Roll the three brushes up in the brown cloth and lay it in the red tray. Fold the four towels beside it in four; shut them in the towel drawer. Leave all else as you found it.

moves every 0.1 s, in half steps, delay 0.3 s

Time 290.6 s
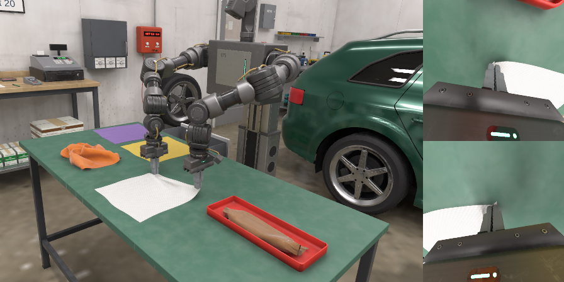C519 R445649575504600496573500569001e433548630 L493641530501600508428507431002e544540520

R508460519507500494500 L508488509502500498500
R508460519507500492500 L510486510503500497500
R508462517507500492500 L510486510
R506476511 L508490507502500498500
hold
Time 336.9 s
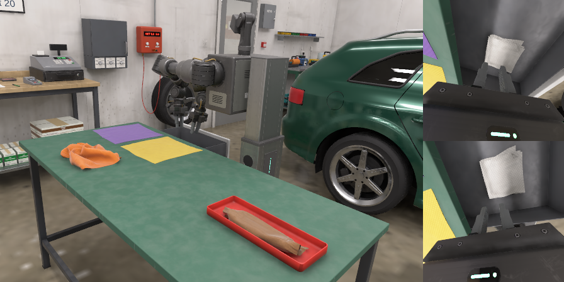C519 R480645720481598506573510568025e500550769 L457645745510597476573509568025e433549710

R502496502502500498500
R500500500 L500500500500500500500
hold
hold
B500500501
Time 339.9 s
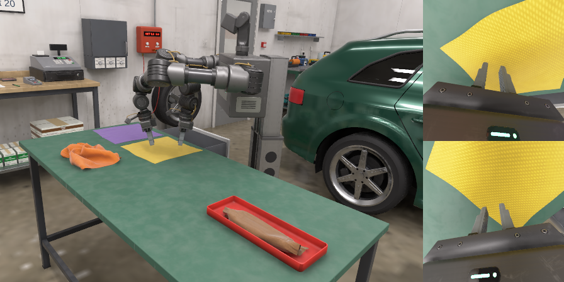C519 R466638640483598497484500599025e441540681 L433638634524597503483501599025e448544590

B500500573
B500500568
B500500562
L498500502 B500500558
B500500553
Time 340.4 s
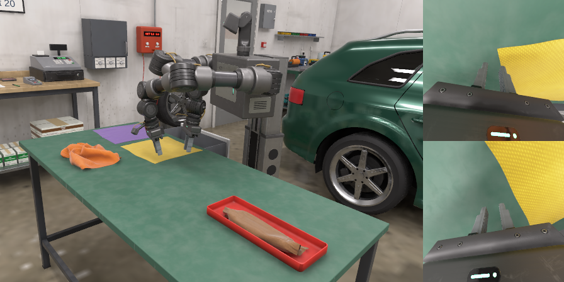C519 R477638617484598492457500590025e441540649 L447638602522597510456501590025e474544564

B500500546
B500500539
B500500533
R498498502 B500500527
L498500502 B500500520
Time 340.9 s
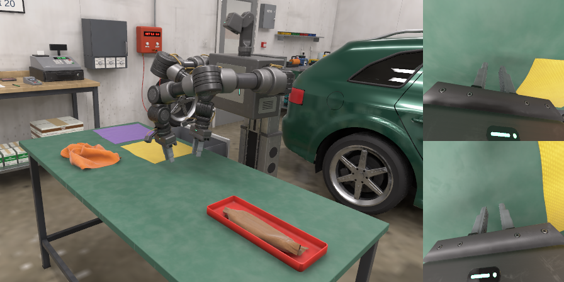C519 R489638603486598489439500579025e448540625 L462638582519597514438501579025e500545549

B500500513
hold
hold
hold
R492496502500496500500 L503498497500496500500 B500500500
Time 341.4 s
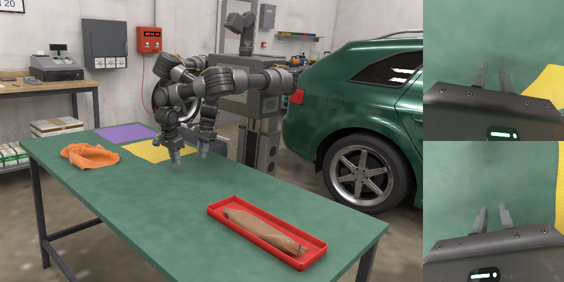C519 R493638600487598488434500575025e451540618 L468638577518597516433501575025e507545547

R481492506502492502500 L508494490500492500500
R459486511504486501500 L518490480498486500500
R442480515505478503503 L525486472498480500500e533484464
R420472519507470503500 L535482462496470501500e547480453
R409468524507466505500 L539476455496464501503
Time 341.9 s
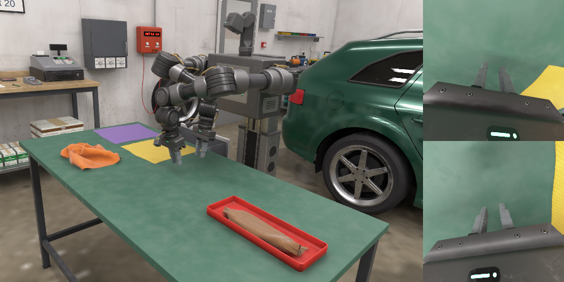C519 R491637601487599489431499573025e449539619 L469637576518597516431501572025e508545545

R399466524509462504500 L543474452496460501500
R399468524509460504500 L545476451496460499500
R400470522509460504500 L543478454496460499500e557474461
R402472521510460506500 L541478454496458499500e558466465
R406476518510460506500 L538476457496458501500e562474464
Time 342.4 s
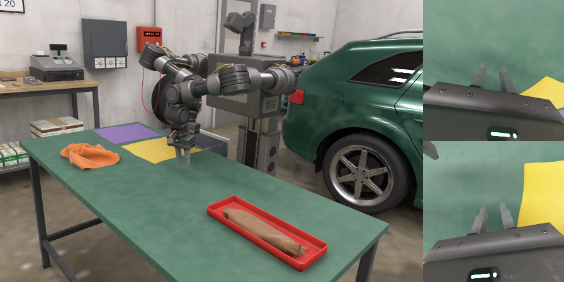C519 R471630605487599491415493552028e434532630 L478632566512598517414502551028e520541534

R410480517510460506500 L536478459496460501500
R409482516509460504500 L534480460496460501500
R411482515509460504500 L533482462496460499500
R411482513509458504500 L532482469496458499500
R413482513510460506500e478480548 L532482470496460499500
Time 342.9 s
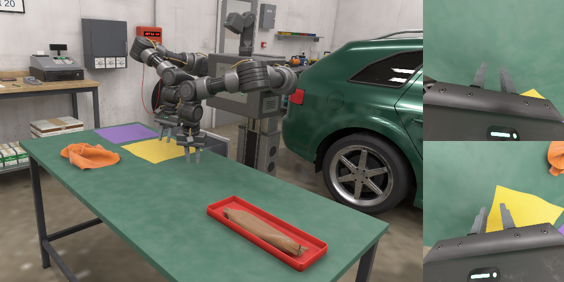C519 R448624610485599494403487520028e419526647 L487627556506598517402503519028e535536525

R415484512510460506500e483482543 L535484474496460501500
R417484512510460506500e485482542 L536486476496460501500
R418486509507458505500e486486540 L537486482496460499500
R416488510509458504500e487488536 L539484483496458499500
R420488509509460504500 L538484488494460499500e547478490
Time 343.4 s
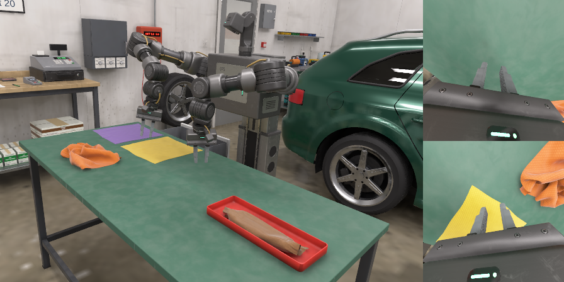C519 R426620613483599497402483486028e412522660 L495623548501599515401503485028e548535519

R424490508510460506500 L539488490496460501500e544472495
R426490506508460507500 L541488493496460501500e540474497
R427492503508460507500 L540490495496460501500
R435494502507464505500 L535490499496466499500
R445498502507470505500e494508510 L527492500498472498500
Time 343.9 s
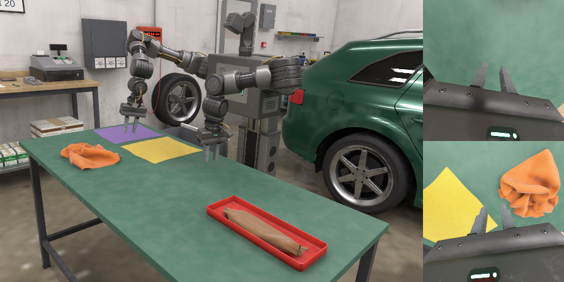C519 R407617616481598498414482453028e409519668 L504619544496599510412502452028e559531516

R462498502505478503500e491514508 L516494501498480498500
R476500501502486502500e491518506 L510498500500488500500
hold
L502500502500498500500
R500500500500500502500
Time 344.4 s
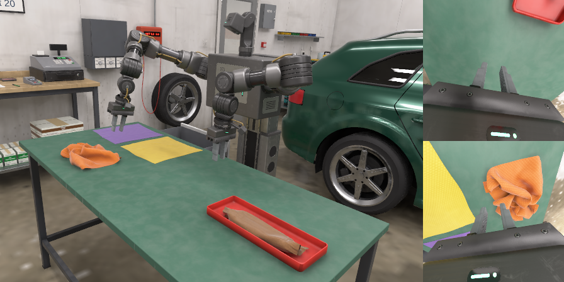C519 R393616616478598498429483431028e408520672 L511617544494600506427500432028e567529515

R500500500 L500500500
hold
R500500500500502498500
R500502498500504498500
R500508498499510496503
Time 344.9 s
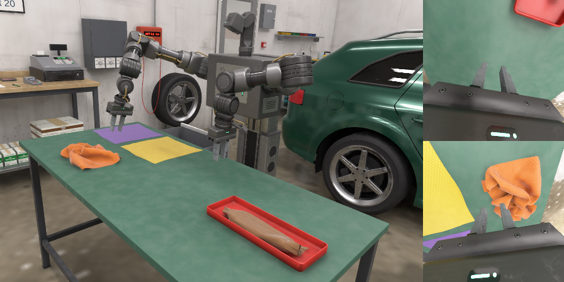C519 R393616616478597498430483431028e407521672 L511618544494600506428500431028e567529515

R499516496499516494500
R497526495498524490500
R496532493497530488500
R496538493497534486500
R496542493497536486500
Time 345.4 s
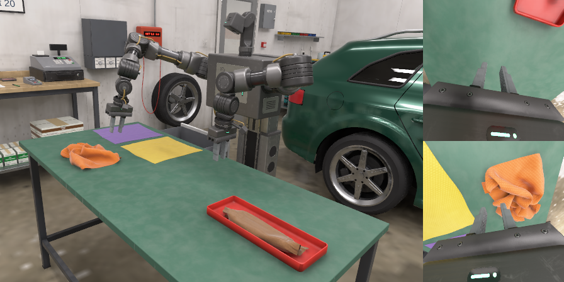C519 R393618616481598499424484436031e407523671 L511618544494600506428500431028e567529515

R496544493497536486500
R498546492497536486500
R499546494497534486503
R499548496497532486500
R499550496498524490500
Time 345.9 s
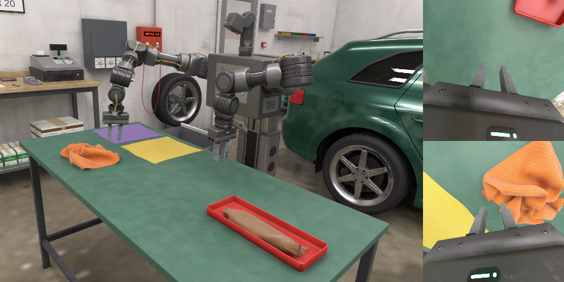C519 R392629613493600501407494464031e406534668 L511618544494600506428500431028e567529515

R497552497
R497550497
R498544498
R500534498
R500522500
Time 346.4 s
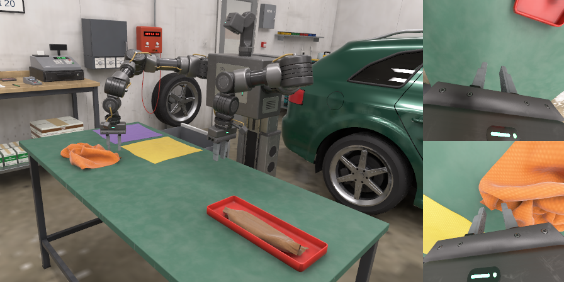C519 R391640613500600500402500480034e405542666 L511618544494600506428500431028e567529515

R500510500500500500497
R500504500
R500502500
hold
R500500500500500500490
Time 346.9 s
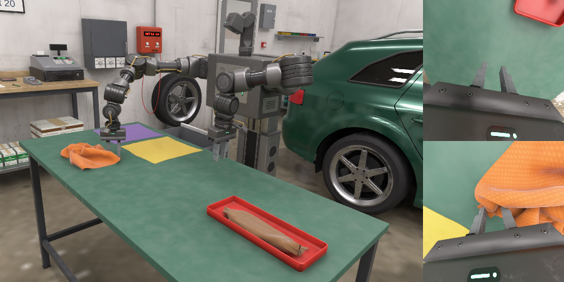C519 R391647612500600500402500480031e406547664 L511618544494600506428500431028e567529515

R500500500500500500490
R500500500500500500490
R500500502500500500490
R500500502500500500494
R500498500500500500494
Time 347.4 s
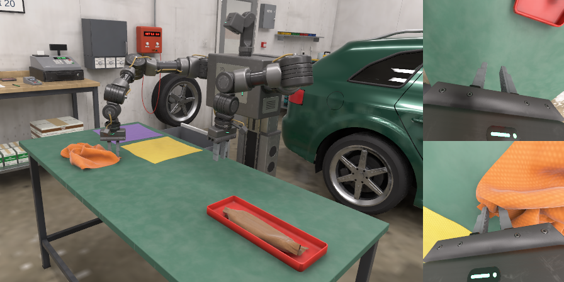C519 R391647612500600500402500480015e406547664 L511618544494600506428500431028e567529515

hold
R500500500
hold
hold
hold
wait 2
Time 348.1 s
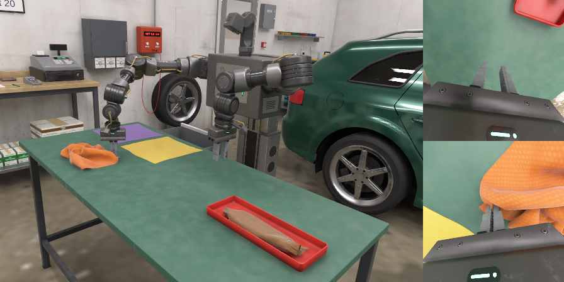C519 R391647612500600500402500480003e406547664 L511618544494600506428500431028e567529515

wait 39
R500498500
R502492500
R506484501
R508476500
R512468499
R514460499
R516458499
R515458501
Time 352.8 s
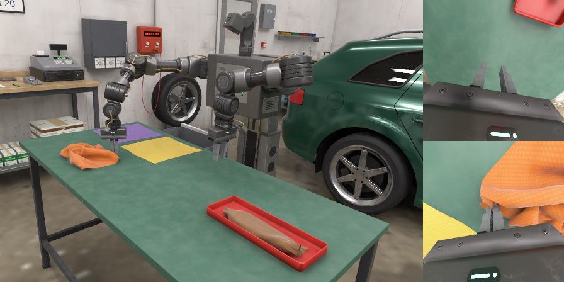C519 R392644612500600500402500480003e406546665 L511618544494600506427500431028e567529515

R513464501500500500500
R510470500
R506480501
R506488499
R502494500
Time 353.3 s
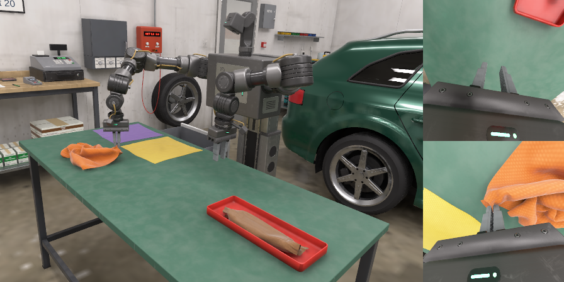C519 R395635612500600500402500480003e405539667 L511618544494600506428500431028e567529515

hold
hold
hold
R500496500 L500496500
R500486500e500480500 L500484500e500486500
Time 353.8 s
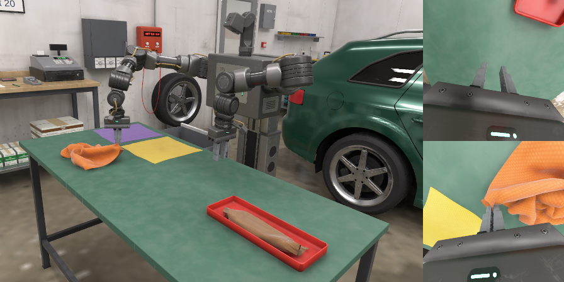C519 R396632612500600500402500480003e405537667 L511618544494600506427500431028e567529515

R500470500e500464500 L500470500e500470500
R502452500e500450500 L500454502e500454500
R502442502e500446502 L502444502e502446502
R500442502e500446502 L500442502e502446502
R500450502e500452502 L500448500e502452500
R500456500e500458500 L500456500e500458500
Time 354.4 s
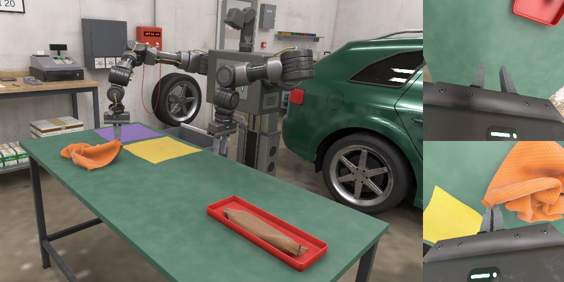C519 R396623612500600500402500480003e406529667 L511609544494600506427500431028e567521515

R500458498e500458500 L500458500e500458500
R500460500e500460500 L502460500e500460500
R502460500e500458500 L500460500e500458500
R502462502e500460500 L500462500e500460500
R500462500e500462500 L500462500e500462500
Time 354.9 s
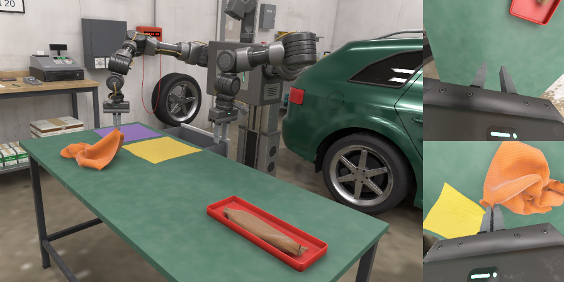C519 R396612612500600500402500480003e406518668 L511598544494600506428500431028e568510515

R498468500e498466500 L500468500e500466498
R500480500e500478498 L500482500e498476498
Le498490498
hold
hold
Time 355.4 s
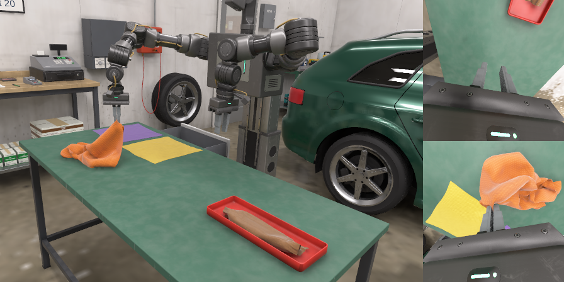C519 R396604612500600500402500480003e406510667 L511590544494600506428500431028e568503515

hold
hold
R505494497498500502500
R510488490497498503500
R522474479495494505500
R532464470494490510500
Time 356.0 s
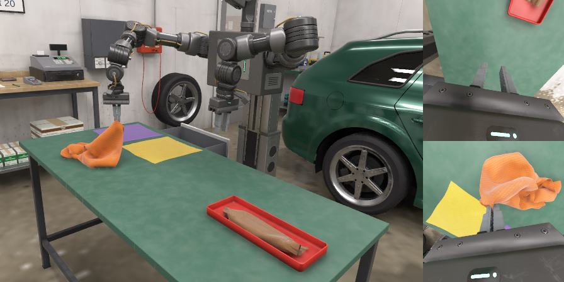C519 R397604612500600500402500480003e406509667 L511590544494600506428500431028e567502515

R541456464492488512500
R545452462490488512500
R547450461490488510500
R547450463490488510500
R548452465490486512500
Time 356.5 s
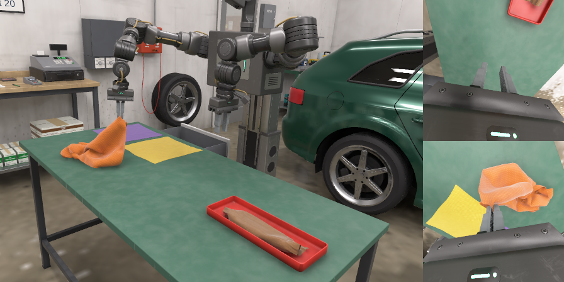C519 R402598607494600496403493475003e407505666 L511590544494600506427500431028e567502515

R548450465490486512500
R550450467491488514500
R550450467491488514500
R551452469491488516500
R551450471491488516500
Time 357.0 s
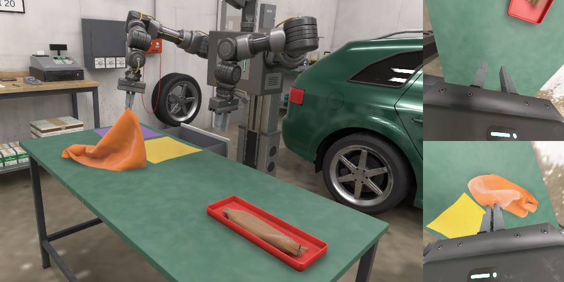C519 R413586598485598486408482465003e410497663 L511590544494600506428500431028e567502515

R552450474491488516500
R554450474491488516500e540454469
R554450476491488516500e549446469
R554450476491488516500e559434471
R555450478491488516500e560438475
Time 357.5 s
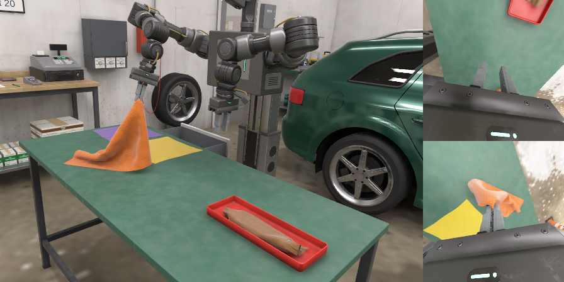C519 R426574590474594477415467459003e417488656 L511590544494600506427500431028e567502515

R555448478491488516500
R553448482491488516500
R553446482490490519500e567444479
R552446485490490521500e584434482
R552444485490490521500e586438483
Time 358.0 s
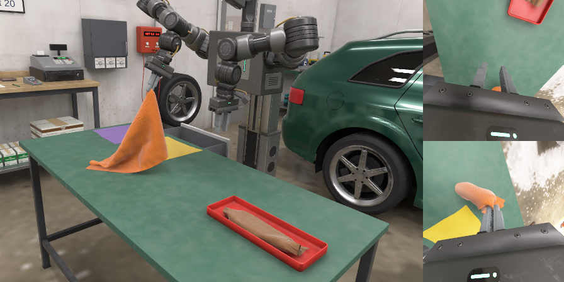C519 R440561584464587466426451453003e432472649 L511590544494600506428500431028e567502515

R552442487490490521500e587444487
R551440489488492521500e597440493
R547444492490492521500e596446498
R543448493490492521500
R534462495493494514500
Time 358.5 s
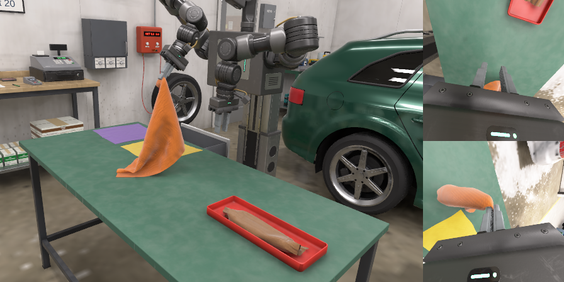C519 R451549581454578457438437452003e448460645 L511590544494600506428500431028e567502515

R522474497496496509500
hold
R502496500
hold
R500498500498500500500
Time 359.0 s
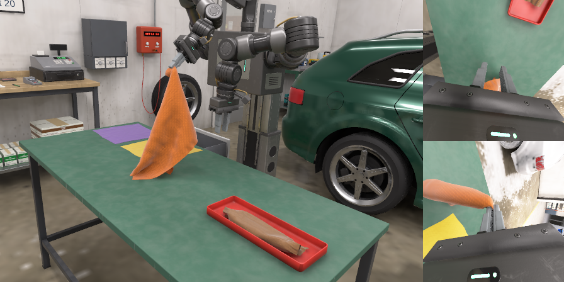C519 R461538579446567449451426454003e466451645 L511590544494600506427500431028e567502515

hold
hold
hold
hold
hold
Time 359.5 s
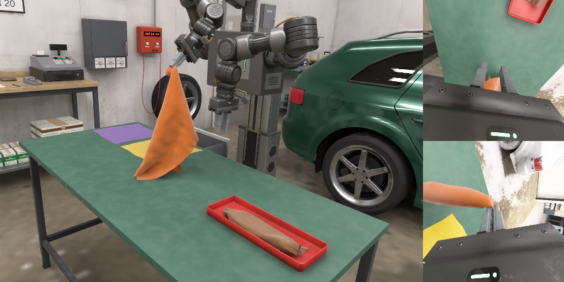C519 R461537579446567449451425454003e466451645 L511590544494600506427500431028e567502515

hold
hold
hold
hold
hold
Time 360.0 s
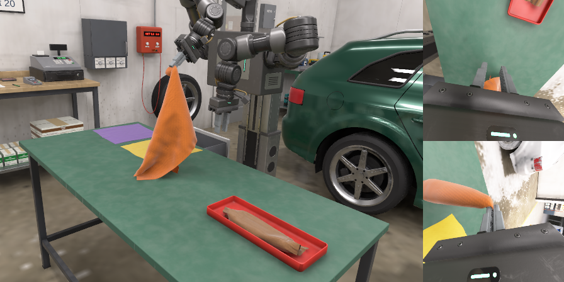C519 R461538579446567449451425454003e466451645 L511590544494600506428500431028e567502515

hold
hold
hold
hold
hold
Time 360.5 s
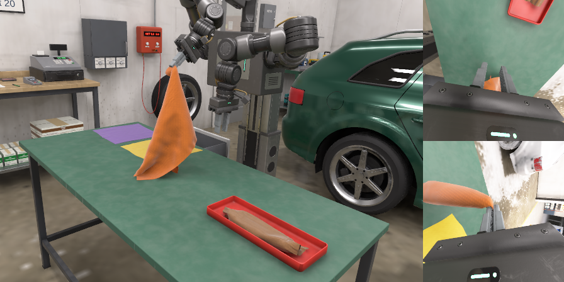C519 R461538579446567449451426454003e466451645 L511590544494600506428500431028e567502515

hold
hold
hold
hold
hold
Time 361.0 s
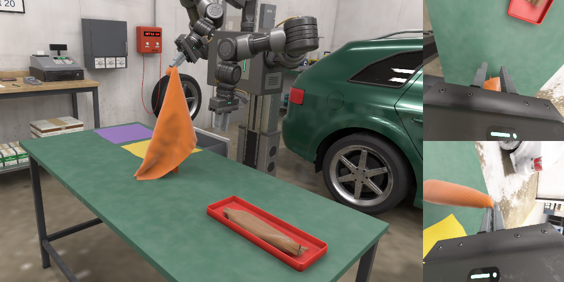C519 R461538579446567449451426454003e466451645 L511590544494600506428500431028e567502515

hold
hold
hold
hold
hold
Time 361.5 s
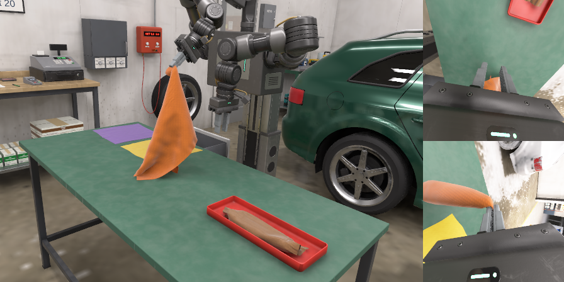C519 R461538579446567449451426454003e466451645 L511590544494600506428500431028e567502515

R500496502 L500494500
R500484502e502482500 L500482500e502484500
R500466502e502464500 L500466502e500466500
R500450500e502450502 L500450502e500452500
R502440502e499446506 L500440502e502446502
R500440502e499448506 L500440500e502446502
R500446500e498450502 L500448500e502450500
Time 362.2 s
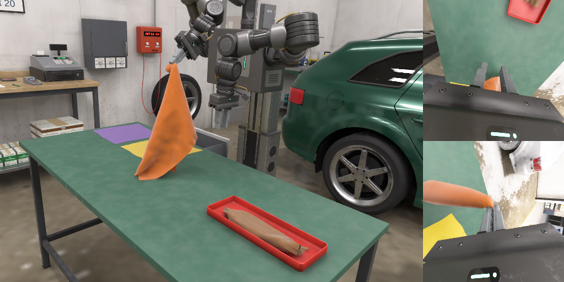C519 R461532579446567449451425454003e466445646 L511584544494600506427500431028e567496515

R498454500e500454498 L500454500e500452500
R500456498e502454498 L500456500e500454500
R500456500e502456498 L500456500e500454500
R500462500e501458496 L500462502e498460498
R500476502e500470492 L500476502e498472498
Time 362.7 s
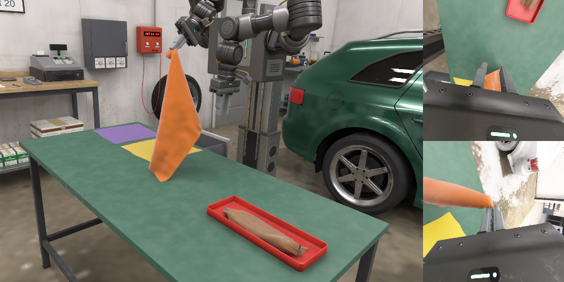C519 R461520579446567449451425454003e466435646 L511572544494600506428500431028e568486515

hold
hold
hold
hold
hold
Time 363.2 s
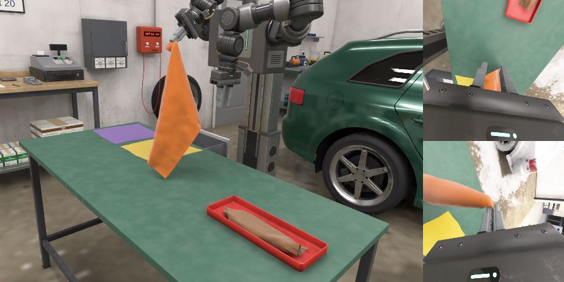C519 R461514579446567449451425454003e466427645 L511566544494600506428500431028e567478515

hold
hold
hold
hold
hold
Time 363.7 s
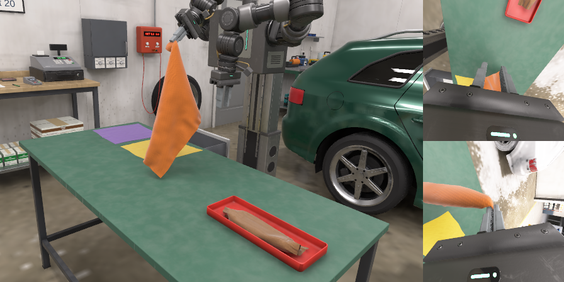C519 R461514579446567449451425454003e466427645 L511566544494600506427500431028e567478515

hold
hold
hold
hold
hold
